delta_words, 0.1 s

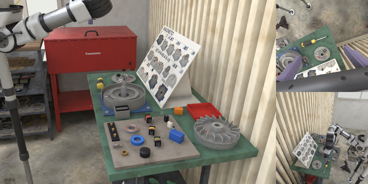R -218 226 1295, 0 100 0, -2 0 100, 110. Base. Camera 519, 1 43 90, 100 -2 0

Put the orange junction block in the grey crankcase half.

R right 0 B506494499
